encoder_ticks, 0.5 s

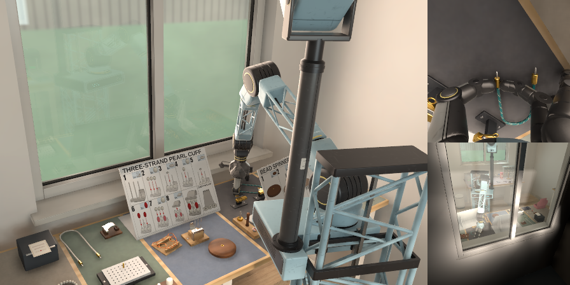R joints -19 58 -14 94 24 30 15, 759 108 3, 2 0 -100, 91 -42 2, 6, tips 0 -17 157, 30 123 158, 0 12 159, -30 123 158. Torso joints 545. Camera -957 645 1054, 89 -21 -40, -21 -98 4
1835,2706,1891,3120,2317,2386,2224,6,0,-17,157,30,123,158,0,12,159,-30,123,158,545

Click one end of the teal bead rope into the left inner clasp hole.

1798,2631,1845,3140,2311,2454,2297,0,0,-13,156,30,116,164,0,6,157,-30,116,164,545
